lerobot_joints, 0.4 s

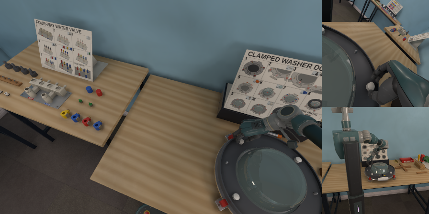R joints 44 56 -70 62 118 -67 -105, 469 -336 905, -2 0 -100, -3 100 0, 26, tips 14 24 125, 24 65 126, 7 66 125, -10 42 57, -22 41 51. Torso joints 897. Base. Camera 125 3 1607, 56 8 -82, 13 -99 0
{"j1.pos": 44.5, "j2.pos": 56.4, "j3.pos": -70.3, "j4.pos": 61.8, "j5.pos": 117.7, "j6.pos": -67.2, "j7.pos": -105.3, "grip.pos": 27, "thumb_x.pos": 14.5, "thumb_y.pos": 24.3, "thumb_z.pos": 124.8, "index_x.pos": 23.9, "index_y.pos": 64.6, "index_z.pos": 125.8, "middle_x.pos": 6.7, "middle_y.pos": 65.7, "middle_z.pos": 125.2, "ring_x.pos": -9.8, "ring_y.pos": 41.9, "ring_z.pos": 56.6, "little_x.pos": -21.8, "little_y.pos": 41.3, "little_z.pos": 51.5, "t1.pos": 897.2, "forward.pos": 0.0, "left.pos": 0.0, "turn_left.pos": 0.0}

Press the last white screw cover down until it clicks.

{"j1.pos": 44.8, "j2.pos": 57.1, "j3.pos": -70.4, "j4.pos": 67.3, "j5.pos": 115.7, "j6.pos": -64.8, "j7.pos": -100.5, "grip.pos": 34, "thumb_x.pos": 14.5, "thumb_y.pos": 23.4, "thumb_z.pos": 124.8, "index_x.pos": 23.6, "index_y.pos": 70.4, "index_z.pos": 125.8, "middle_x.pos": 6.7, "middle_y.pos": 70.3, "middle_z.pos": 125.2, "ring_x.pos": -9.9, "ring_y.pos": 40.3, "ring_z.pos": 62.2, "little_x.pos": -20.9, "little_y.pos": 39.1, "little_z.pos": 58.0, "t1.pos": 897.1, "forward.pos": 0.0, "left.pos": 0.0, "turn_left.pos": 0.0}
